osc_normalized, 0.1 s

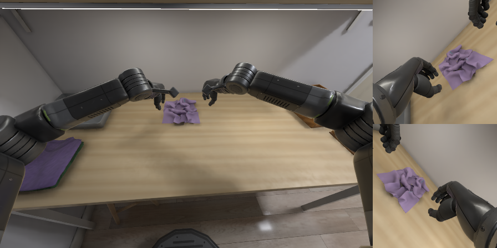R 656 -135 140, 21 2 -98, 92 34 20, 24, tips 15 27 124, 21 67 125, 4 67 125, -12 67 122, -28 69 110. L 639 82 139, 21 2 -98, -96 20 -20, 24, tips 15 -27 124, 21 -66 125, 4 -66 125, -13 -67 122, -28 -68 109. Base. Head -3 36. Camera 170 -5 496, 69 -4 -72, -5 -100 1

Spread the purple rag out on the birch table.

[0.006, 0.028, -0.040, -0.012, 0.030, 0.028, 0.37, 0.000, -0.031, -0.005, 0.000, 0.023, -0.001, 0.001, 0.023, 0.000, 0.000, 0.025, 0.000, 0.000, 0.024, 0.000, 0.023, -0.006, -0.039, 0.002, 0.030, -0.042, 0.36, 0.000, 0.031, 0.000, -0.003, -0.025, -0.004, 0.001, -0.035, -0.004, 0.000, -0.031, 0.000, 0.002, -0.033, -0.002, 0.000, 0.000, 0.000, 0.000, 0.000]
